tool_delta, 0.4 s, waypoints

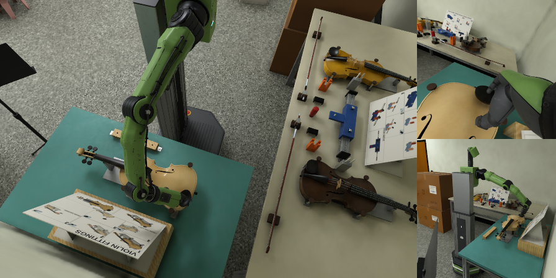R -101 1123 305, 10 95 28, 95 -1 -32, 41, tips 15 9 124, 14 87 125, 6 43 74, -10 40 66. Base. Camera 1289, 3 89 45, 100 -3 0

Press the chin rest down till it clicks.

R499502473498500500514t500490500i501508500m500501499r500500500 B500500500
